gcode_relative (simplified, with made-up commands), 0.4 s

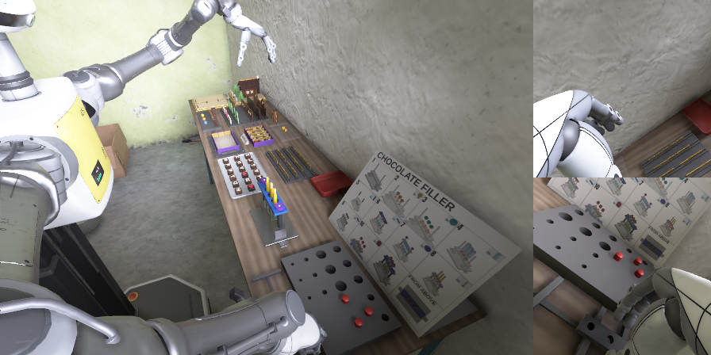R 491 -483 47, 0 0 -100, 100 0 0, 35, tips 14 25 134, 26 76 135, 6 77 136, -11 43 71. L 656 249 473, 0 0 -100, -100 0 0, 104, tips 9 10 133, 25 -112 135, 6 -113 135, -11 -113 131. Base. Camera 371 -698 697, 24 76 -60, 94 -33 -4

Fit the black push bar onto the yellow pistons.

T1 G91 G1 X-0.1 Y1.0 Z-6.9 A0.0 B0.0 C0.0 S35.7
